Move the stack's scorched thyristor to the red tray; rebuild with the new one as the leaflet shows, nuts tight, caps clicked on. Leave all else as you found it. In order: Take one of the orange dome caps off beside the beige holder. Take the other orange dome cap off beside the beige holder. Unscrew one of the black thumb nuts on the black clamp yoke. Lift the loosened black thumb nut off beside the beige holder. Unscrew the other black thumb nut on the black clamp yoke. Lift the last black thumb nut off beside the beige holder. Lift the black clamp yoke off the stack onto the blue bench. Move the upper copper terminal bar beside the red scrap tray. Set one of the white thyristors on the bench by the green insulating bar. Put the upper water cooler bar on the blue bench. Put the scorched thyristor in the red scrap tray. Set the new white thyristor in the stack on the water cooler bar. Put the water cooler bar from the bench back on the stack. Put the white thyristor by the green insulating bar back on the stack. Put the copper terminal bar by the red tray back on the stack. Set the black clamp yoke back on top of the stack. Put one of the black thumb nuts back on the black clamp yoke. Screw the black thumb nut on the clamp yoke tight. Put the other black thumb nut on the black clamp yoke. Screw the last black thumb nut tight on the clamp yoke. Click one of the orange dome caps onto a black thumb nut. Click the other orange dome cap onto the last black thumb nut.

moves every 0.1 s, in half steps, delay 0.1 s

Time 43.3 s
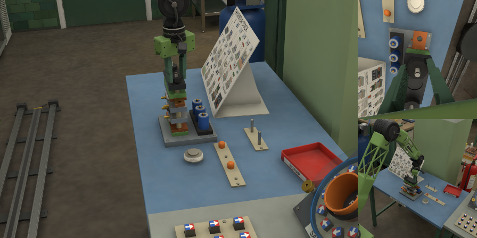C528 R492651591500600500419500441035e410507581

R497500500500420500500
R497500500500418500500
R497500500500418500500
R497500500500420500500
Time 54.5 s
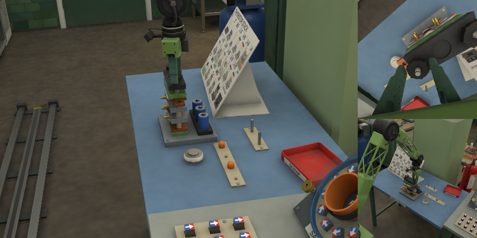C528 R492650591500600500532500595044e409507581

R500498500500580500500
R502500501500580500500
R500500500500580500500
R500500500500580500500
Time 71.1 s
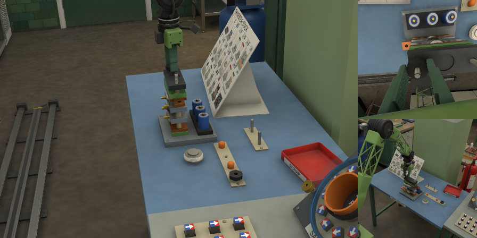C528 R488652616500600500547500412034e408508594

R500500500500418500500
R500500500500418500500
R500500500500418500500
R500500500500420500500
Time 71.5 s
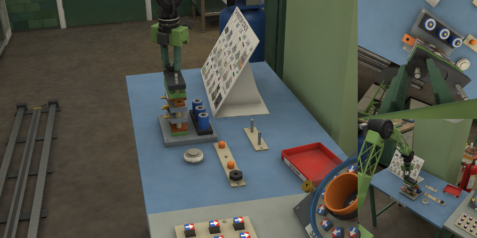C528 R488652616500600500586500448034e408508594

R500500500500420500500
R500500500500418500500
R500500500500418500500
R500500500500418500500
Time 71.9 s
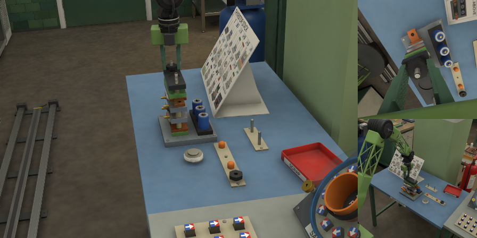C528 R487652616500600500600500507034e408508594

R500500500500418500500
R500500500500418500500
R500500500500418500500
R500500500500418500500
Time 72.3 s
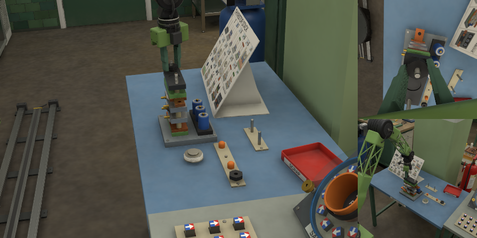C528 R487652616500600500572500570034e408507594

R500500500500418500500
R500500500500418500500
R500500500500420500500
R500500500500420500500
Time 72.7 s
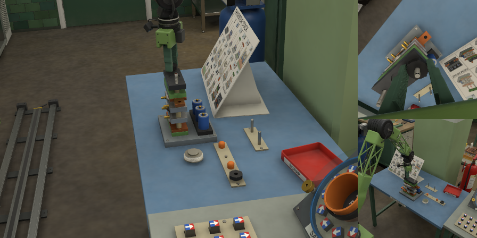C528 R487652616500600500526500597034e408507594

R500500500500442500500
R500500500500476500500
hold
hold
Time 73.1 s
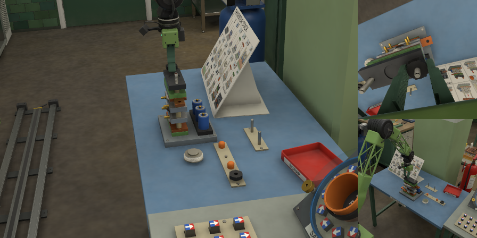C528 R487652616500600500493500600034e408507594

R500500500500508500510
R500500500500520500500
R500500500500544500500
R500500500500568500500
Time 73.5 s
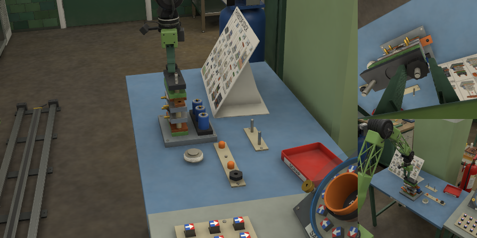C528 R487652616500600500504500600045e408507594

R500500500500580500500
R500500500500582500500
R500500500500582500500
R500500500500582500500
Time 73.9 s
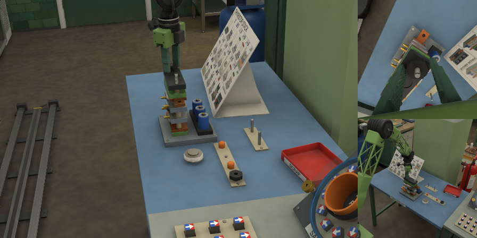C528 R487652616500600500559500581045e408507594

R500500500500582500500
R500500500500580500500
R500500500500580500500
R500500500500582500500
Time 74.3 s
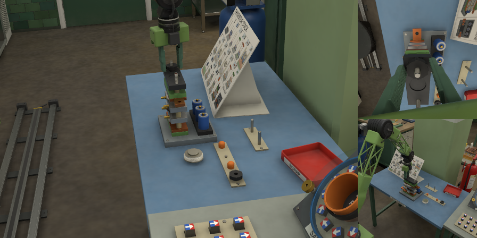C528 R487652616500600500597500524045e407507594

R500500500500582500500
R500500500500582500500
R500500500500582500500
R500500500500580500500
